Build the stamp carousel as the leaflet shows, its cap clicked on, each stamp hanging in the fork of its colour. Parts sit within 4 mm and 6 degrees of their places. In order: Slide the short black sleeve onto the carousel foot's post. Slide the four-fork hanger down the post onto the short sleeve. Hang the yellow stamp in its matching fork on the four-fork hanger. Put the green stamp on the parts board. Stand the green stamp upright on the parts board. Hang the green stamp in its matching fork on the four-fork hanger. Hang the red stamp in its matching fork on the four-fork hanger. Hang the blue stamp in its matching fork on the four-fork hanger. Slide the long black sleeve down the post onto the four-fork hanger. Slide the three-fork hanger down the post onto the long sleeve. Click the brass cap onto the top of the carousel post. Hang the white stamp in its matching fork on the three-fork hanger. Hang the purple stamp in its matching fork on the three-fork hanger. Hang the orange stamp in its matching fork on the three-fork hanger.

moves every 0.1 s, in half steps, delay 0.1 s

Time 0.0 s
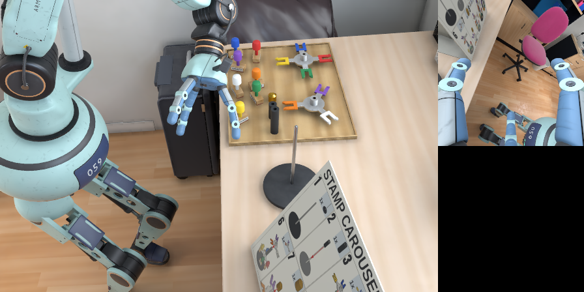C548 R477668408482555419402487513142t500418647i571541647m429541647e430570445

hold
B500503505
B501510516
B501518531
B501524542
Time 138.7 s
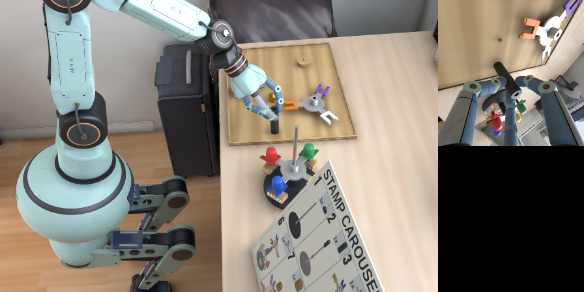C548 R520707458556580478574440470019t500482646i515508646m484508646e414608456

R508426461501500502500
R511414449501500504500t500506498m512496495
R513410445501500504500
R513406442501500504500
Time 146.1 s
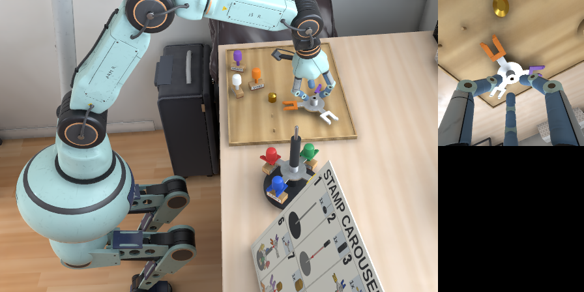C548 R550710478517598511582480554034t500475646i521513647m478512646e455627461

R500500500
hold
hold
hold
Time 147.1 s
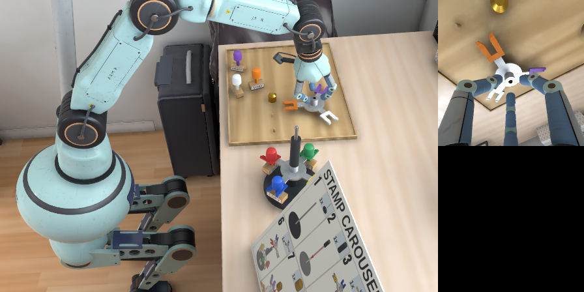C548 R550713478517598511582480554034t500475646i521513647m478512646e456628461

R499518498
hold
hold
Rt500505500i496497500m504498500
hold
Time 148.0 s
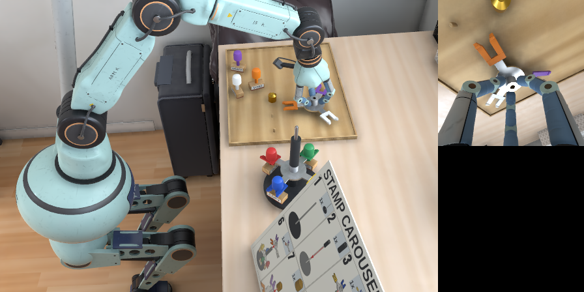C548 R550716478517598511582480554021t500482647i516509647m483509646e457629462

Rt500505500i499500500m504498500
Rt500502499i496498498m503498499
Rt500505497i491495495m507496496
Ri490494495m508495495
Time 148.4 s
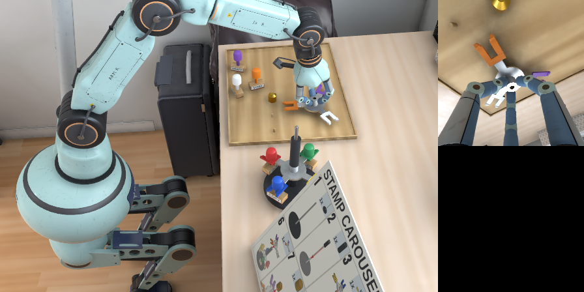C548 R550716478517598511582480554017t500485647i515509647m485509647e457629462

hold
Ri491496496
hold
hold
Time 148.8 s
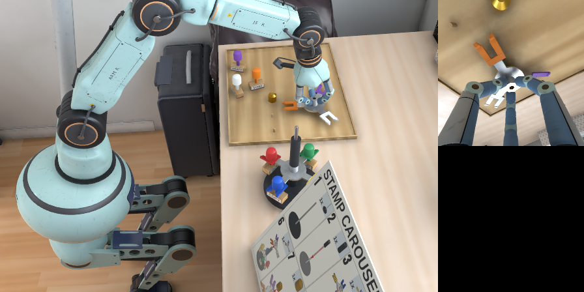C548 R550716478517598511582480554017t500485646i515508647m485508646e457629462

R500486500
R500470500500502500500
R499458496500512500500
R498450491500522500500
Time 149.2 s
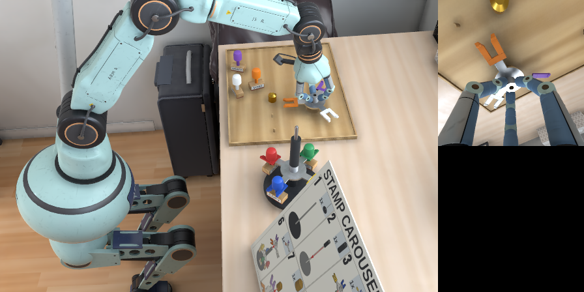C548 R550712478517598511583480552017t500484646i514508647m485508646e456628461

R496436485500530500500t500506497i491495495m509497496
R493424481500536503500t500507497i490495495m510496496
R490424477500536503500t500508496i489494494m511495495
R490426475501536502500
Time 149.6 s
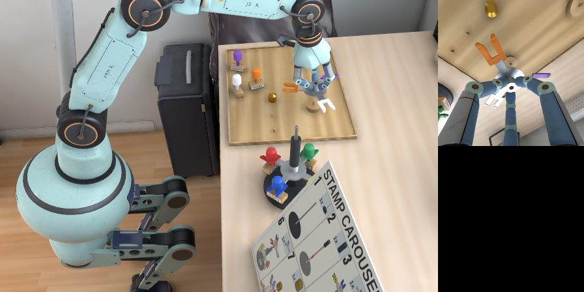C548 R548696474519598506594480529016t500485646i514508646m485508646e451624461

R490430470501536502500
R490432467500538503500
R489440466498536501500
R488444461498536501500
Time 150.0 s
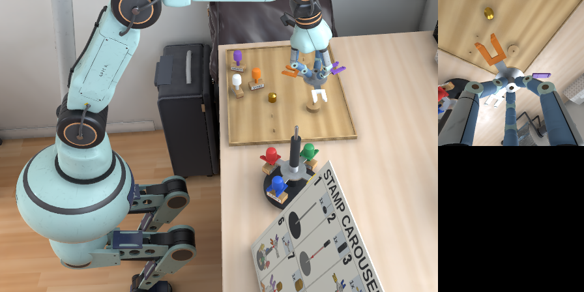C548 R546683468519598502598481505016t500485646i514508646m485508646e449622459

R485446458500538503500
R484450454500538503500
R484454449500536500500
R482458448500536500500
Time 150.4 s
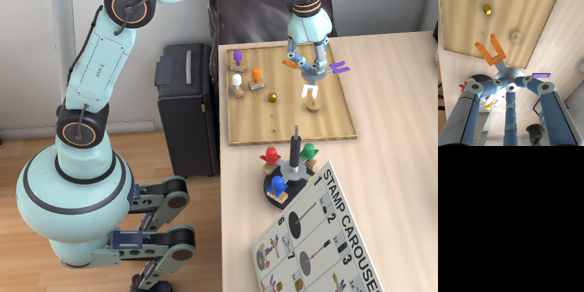C548 R543670457518598497595482474016t500485646i514508646m485508646e445620457

R481464446500536503500
R480468442500536503500
R479472438500536503500
R479474433498536501500
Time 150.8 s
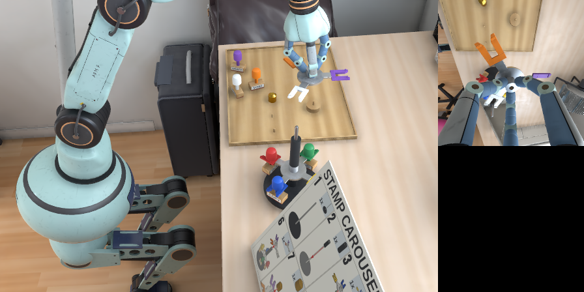C548 R538663444515599493585483449016t500485646i514508646m485508646e444619455

R478480429498538501500
R476486427501538502500
R474492424501536502500
R476498423498536501500
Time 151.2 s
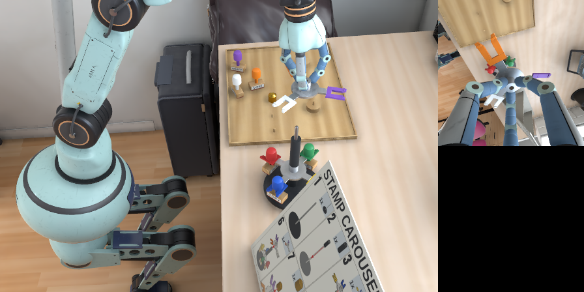C548 R533660428512599490567484428016t500485646i514508646m485508646e443619451

R476504427498534501500
R480510435500530503500
R484512454500524503500
R491508472498516501500
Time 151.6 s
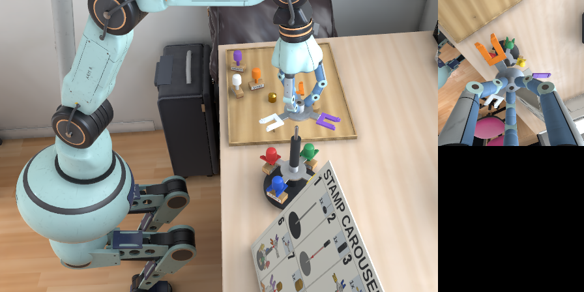C548 R529661415508599488551485415016t500485646i514508646m485508646e443619449

R495504486
hold
R500500500
hold
Ri489495495m512495494
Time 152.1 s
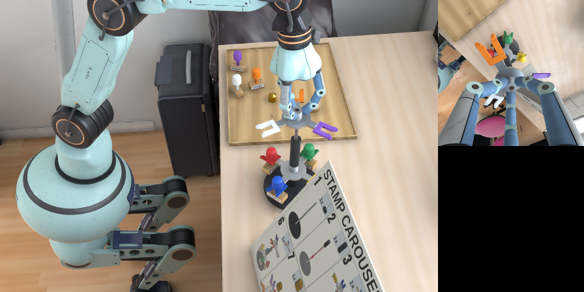C548 R528662412507599487547485413016t500485646i514508646m485508646e443619448

hold
hold
hold
R503510500
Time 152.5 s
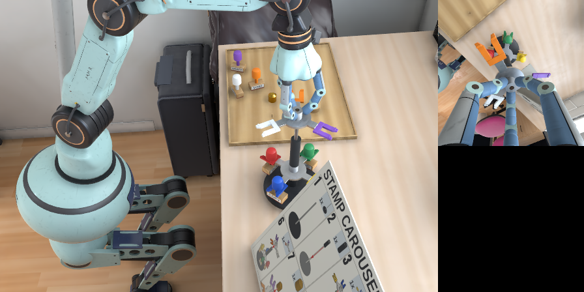C548 R528662412507599487547485413016t500485646i514508647m485508646e443619448

R504522499499500498500
R504526499
R500524500499500498500
R500526500
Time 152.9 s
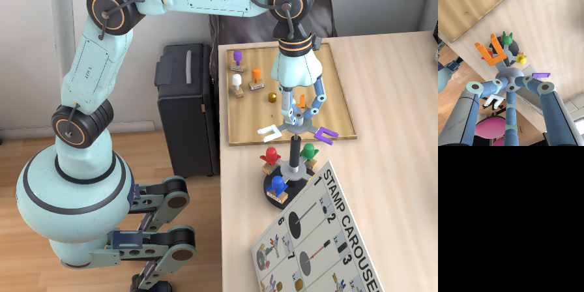C548 R528667412508599486547484413016t500485646i514508647m485508646e442618448

R500528500
R500534500
R500538500
R500532500
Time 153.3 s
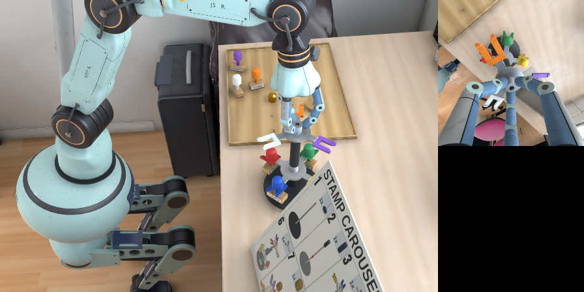C548 R528675412508599486547484413016t500485646i514508647m485508646e441618449

R500522500
R501510502
hold
hold
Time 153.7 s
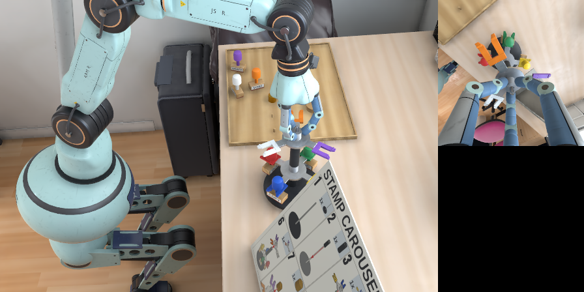C548 R528677412509599486547483413016t500485646i514508646m485508646e441618449

Rt500505498i492496496m509496496
Rt500502499i497499499m503499499
Rt500499500i501501500m499501500
Rt500497500i503502500m498502500
Rt500496500i504502500m497502500
hold
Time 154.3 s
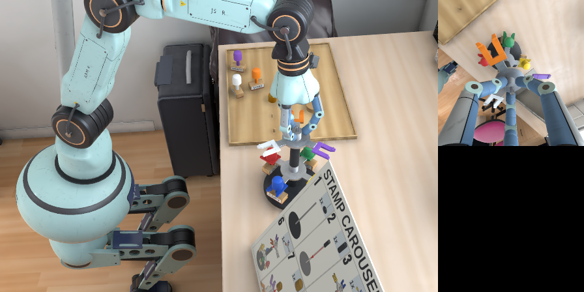C548 R528677412509599486547483413020t500483646i515509647m483509647e441618449

Rt500498500i503501500m499501500
Rt500498500
hold
Rt500498500
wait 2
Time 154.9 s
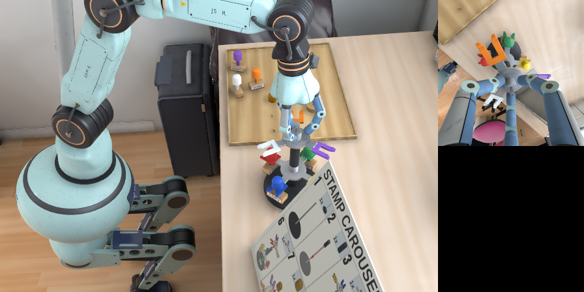C548 R528677412509599486547483413027t500478646i519511647m481511647e441618449

hold
R498486501t500496500i504502500m496502500
R498470504t500495500i504503500m496503500
R495460509
R491460515i502501500
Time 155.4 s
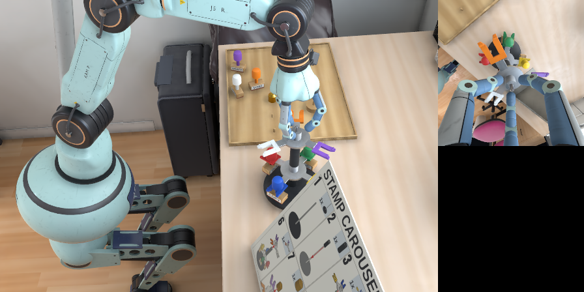C548 R528673413509599486547483413035t500474646i522513647m478513647e440617449

R479476534501496502500
R467496556501492502500m499500500
R460510576503492500500
R459518590503490500500
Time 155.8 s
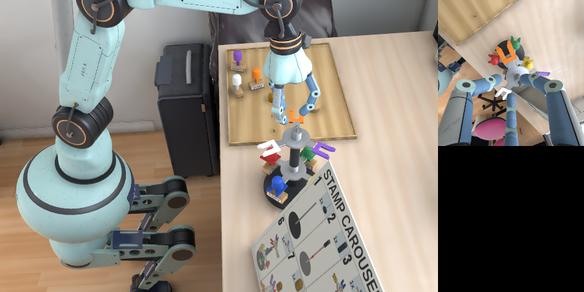C548 R523670422509599487550484415037t500473646i523513647m477514647e432614454

R463528597504488502500
R473538596504486502500
R487548594505484504500
R497556591507484502500
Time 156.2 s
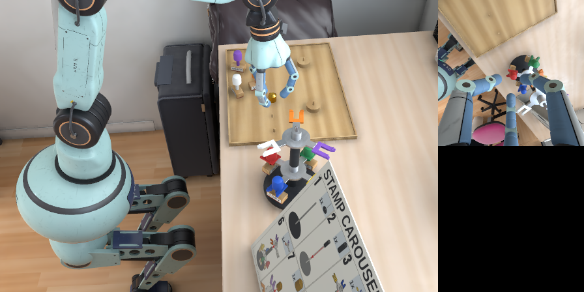C548 R516677443509599489558486420038t500473646i523513647m476513647e424611457

R509562587507484502500
R515566582507482502500
R518572579507480502500
R520572578507478502500
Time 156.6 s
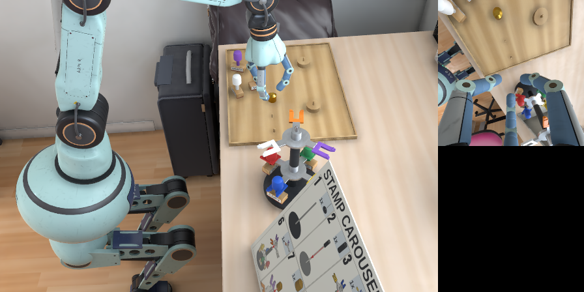C548 R518690461508600494568490428038t500473646i523513647m476513647e429613458

R516572579507476502500
R511570580508476501500
R507566578508476501500
R507558571506480501500
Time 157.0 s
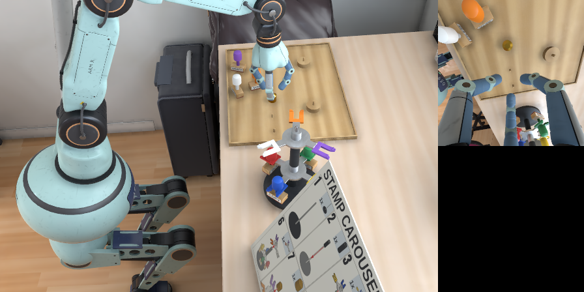C548 R521706479507600500580495440038t500473646i523513647m476513647e438616461

R506544554506486501500
R501528534
R499512516
hold
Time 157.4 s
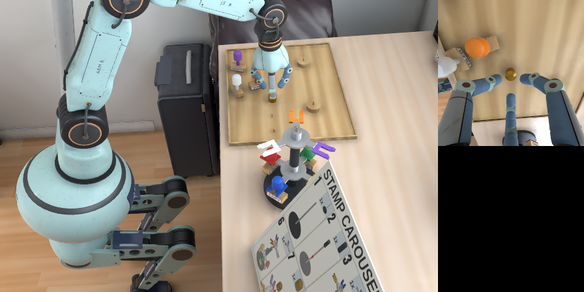C548 R522714489506600503585497447038t500473646i523513647m476513647e442619464

hold
hold
R500500500
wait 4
R503514500
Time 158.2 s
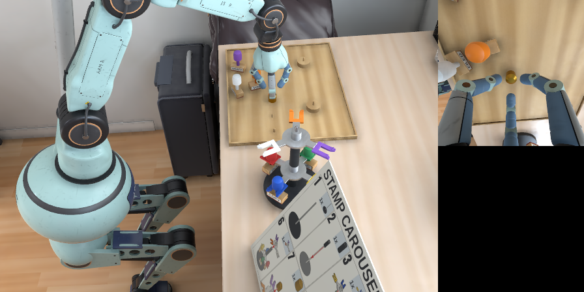C548 R522714489506600504585497447038t500473646i523513647m476513647e442619464

R503530500498498501500
R503536500
R502532499499500498500
R500520500
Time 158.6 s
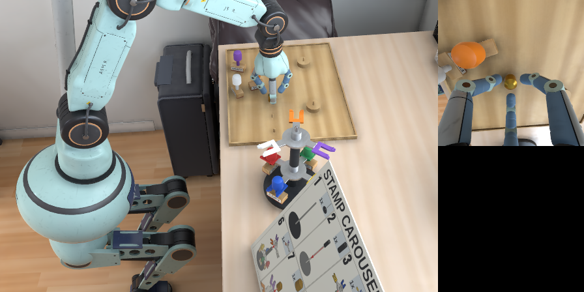C548 R523721489506600503585496448038t500473646i523513647m476513647e445620465

hold
R500500500
Rt500504500i496498500m504498500
hold
Rt500504500i496498500m504498500
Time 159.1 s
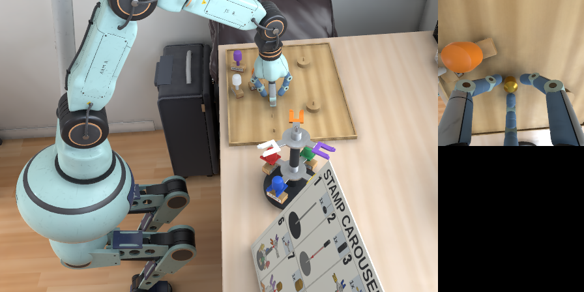C548 R523722489506600503585496448034t500475646i522512647m478513647e445620465

Rt500504501i495497500m504497500
Rt500504501m504497500
Rt500505500i495497500m504497500
Rt500506500i495497500m505498500
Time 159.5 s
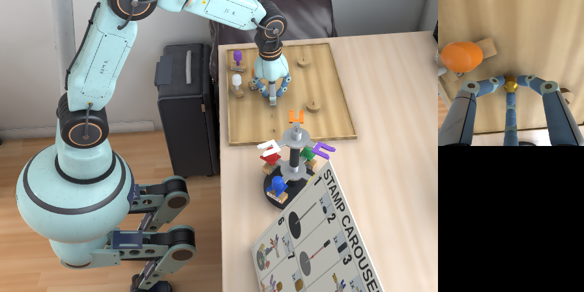C548 R523722489506600503585496448024t500479647i517510647m482510647e445620465

Rt500501500i499500500m505498500
Rt500506497i492495496m507496496
Rt500517491i479487486m520488487
Rt500522488i472484481m525485482
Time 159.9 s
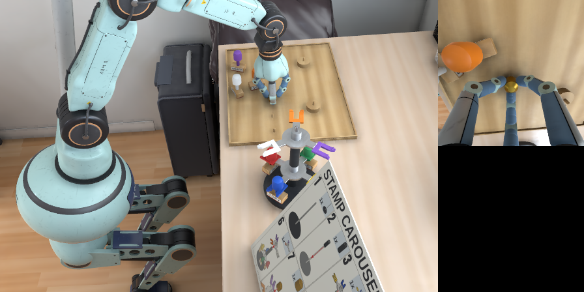C548 R523722489506600503585496448019t500482647i515509647m485508647e445620465

Ri474485482
Ri475487483
hold
hold
R500484500
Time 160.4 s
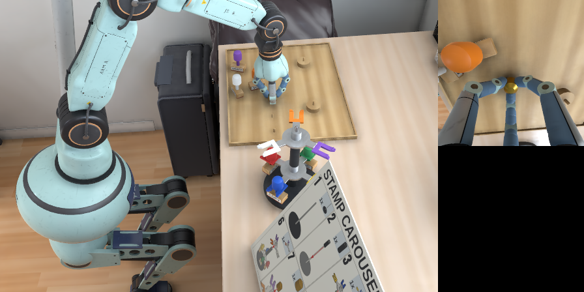C548 R523722489506600503585496448016t500483646i514507646m486508646e445620465

R501468494
R502456476500506500500
R502446453501512502500
R503434432500514503500t500523487i472485481m527484480
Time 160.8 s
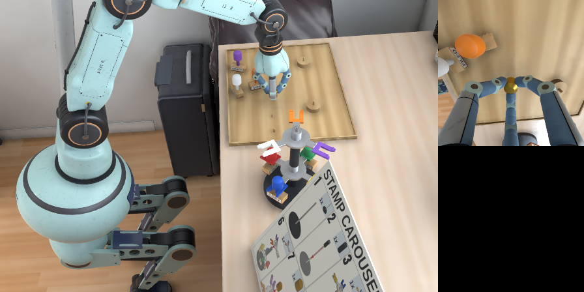C548 R523713484506600503583496444016t500483646i514507646m486508646e441618463

R503426422498516501500t500525485i469484477m530482476
R503422419498518501500t500528482i467482473m533481472
R502422420498520501500
R502422420498522501500t500527483
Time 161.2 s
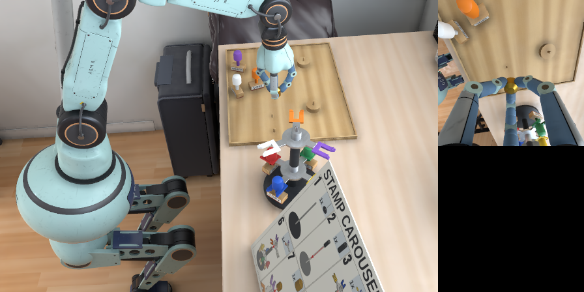C548 R523696467506600502575497434016t500484646i514507646m486508646e435615459

R503422419498526501500m533480472
R504426416498530501500
R505430415498532501500
R507436411499532498500
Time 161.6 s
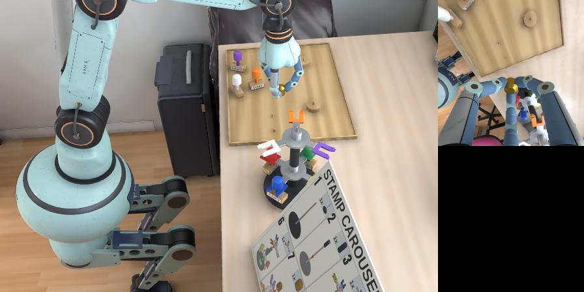C548 R524680449505600501559497419016t500484646i514507646m486508646e434614456

R511444406499532498500
R511448400500532500500
R513454399498530501500i466483473
R514458403497528500500
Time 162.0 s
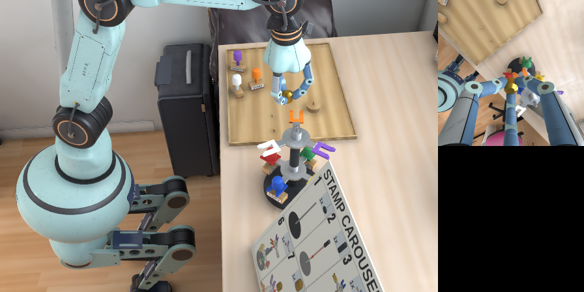C548 R526668428506600499538497408016t500484646i514508646m486508646e439617451

R514462411499528498500
R510474431499520498500
R507484457499512498500
R504492479
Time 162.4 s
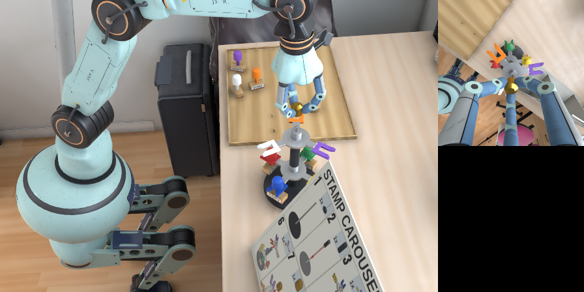C548 R528662413507600498524497403016t500484646i513508646m486508646e446621445

hold
hold
hold
hold
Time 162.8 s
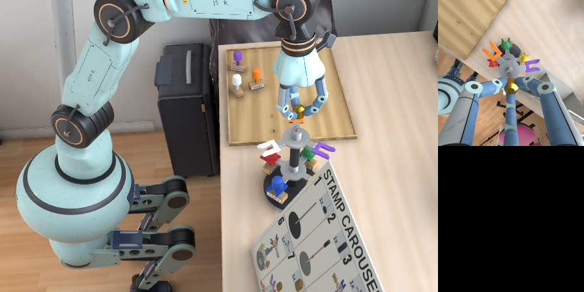C548 R528662412507600498523496403016t500484646i513508646m486508646e446621444

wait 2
R500510500500500503500
R500522500502500506500
R502532499503500508500
R500534497505500506500
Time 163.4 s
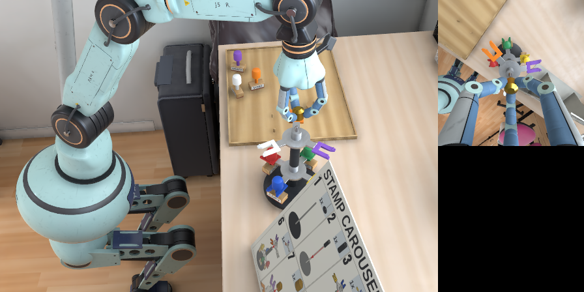C548 R528664412505600498523497403016t500484646i513508646m486508646e447621444

R500528500
R498522501
R498520501t500521488i472487481m528483479
R500516500t500519490i475489484m524484482
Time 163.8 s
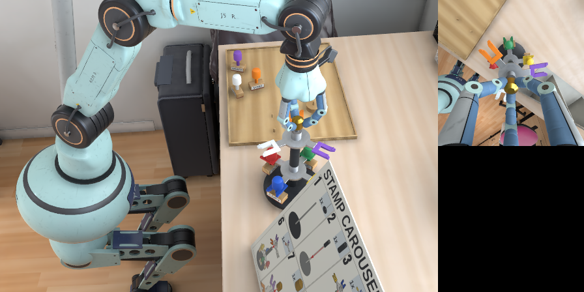C548 R528671412502600501523500403016t500484646i513508646m486508646e448622444

R500508500m525484482
R500502500t500519490
hold
hold
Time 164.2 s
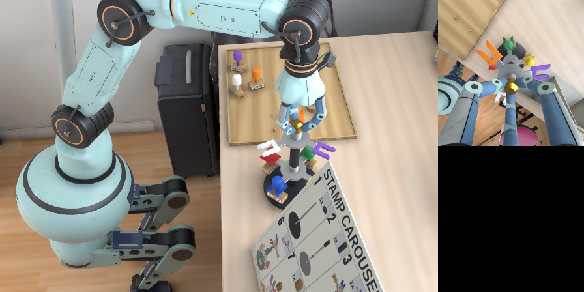C548 R528673412502600501523500403016t500484646i513509646m485508646e448622444

R500504500
R500510500
R500516500t500520489i474487483m528484480
R500522500t500523487i471485480m531483477
R500526500t500525485i469484477m533481473
